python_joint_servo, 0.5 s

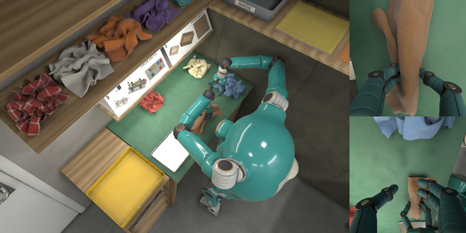R joints 41 80 -33 116 -89 81 42, 382 -310 102, 0 21 -98, -100 0 0, 40, tips 0 -29 146, 12 28 147, -12 28 147. L joints 83 3 -74 78 -110 88 90, 354 -152 26, 1 -1 -100, 100 0 1, 19, tips 0 28 144, 12 -9 145, -12 -8 145. Torso joints 478. Base. Camera 11 637 1422, 30 -41 -86, -79 -61 1
right.servo_j([0.711, 1.396, -0.578, 2.023, -1.548, 1.421, 0.734])
right.gripper.move(0.040)
right.move_thumb(0.000, -0.029, 0.146)
right.move_index(0.012, 0.028, 0.147)
right.move_middle(-0.012, 0.028, 0.147)
left.servo_j([1.450, 0.059, -1.294, 1.363, -1.924, 1.534, 1.564])
left.gripper.move(0.019)
left.move_thumb(0.000, 0.028, 0.144)
left.move_index(0.012, -0.009, 0.145)
left.move_middle(-0.012, -0.008, 0.145)
torso.move(0.478)
base.move(0.000, 0.000, 0.000)

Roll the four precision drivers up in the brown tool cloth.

right.servo_j([0.713, 1.399, -0.575, 2.023, -1.546, 1.421, 0.734])
right.gripper.move(0.039)
left.servo_j([1.443, 0.057, -1.301, 1.354, -1.924, 1.529, 1.557])
left.gripper.move(0.008)
left.move_thumb(0.000, 0.027, 0.144)
left.move_index(0.012, -0.006, 0.145)
left.move_middle(-0.012, -0.006, 0.145)
